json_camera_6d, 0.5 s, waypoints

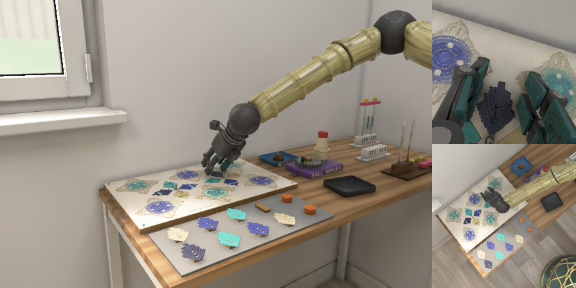R -4 65 1049, -35 57 74, 85 -14 51, 47. Base. Camera 390, 0 -96 -27
{"arm": {"position": [-0.004, 0.065, 1.049], "rotation": [-0.399, -0.806, 0.437, 0.847, -0.141, 0.513], "gripper": 0.047}, "base": [0.000, 0.000, 0.000]}

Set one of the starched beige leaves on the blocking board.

{"arm": {"position": [0.017, 0.050, 1.004], "rotation": [-0.399, -0.807, 0.437, 0.847, -0.141, 0.513], "gripper": 0.047}, "base": [0.000, 0.000, 0.000]}
